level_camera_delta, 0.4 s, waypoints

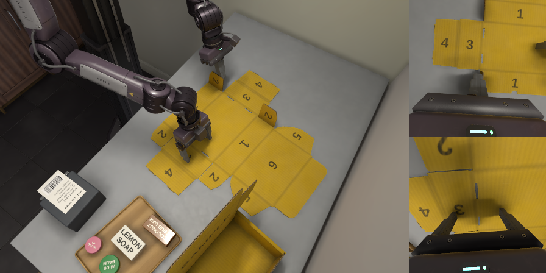R -14 817 426, 17 98 -14, 65 0 76, 100. L 69 757 685, 25 94 -23, -67 0 -74, 0. Base. Camera 834, 1 87 50, 100 -1 0

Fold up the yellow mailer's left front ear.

R498510503501500501501 L515488485501500501540 B500500500
